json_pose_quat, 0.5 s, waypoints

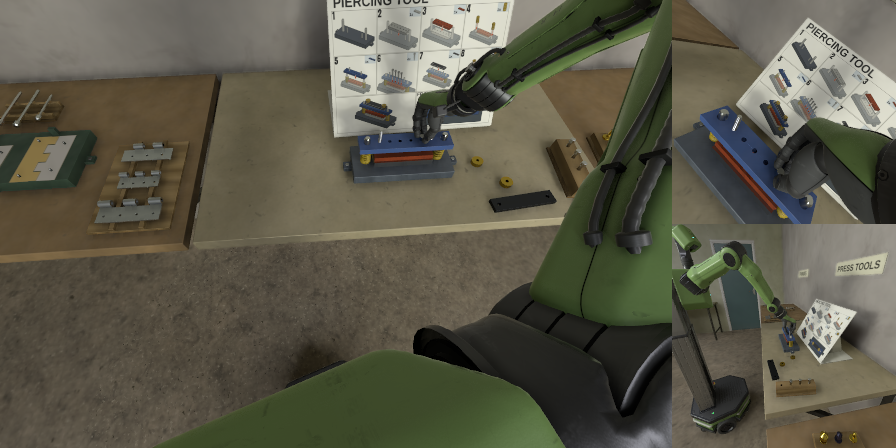R 547 -416 101, -1 1 -100, 100 -6 -1, 5, tips 15 35 124, 24 58 126, 7 54 125, -10 41 62. Base. Camera 113 -25 615, 48 -19 -86, -37 -93 0
{"arm": {"position": [0.547, -0.416, 0.101], "rotation": [0.008, -0.727, -0.686, -0.002], "gripper": 0.005, "thumb": [0.015, 0.035, 0.124], "index": [0.024, 0.058, 0.126], "middle": [0.007, 0.054, 0.125], "ring": [-0.010, 0.041, 0.062]}, "base": [0.000, 0.000, 0.000]}

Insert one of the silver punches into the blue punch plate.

{"arm": {"position": [0.547, -0.416, 0.100], "gripper": 0.018, "thumb": [0.015, 0.029, 0.125], "index": [0.024, 0.065, 0.126], "middle": [0.007, 0.064, 0.125], "ring": [-0.010, 0.041, 0.063]}}
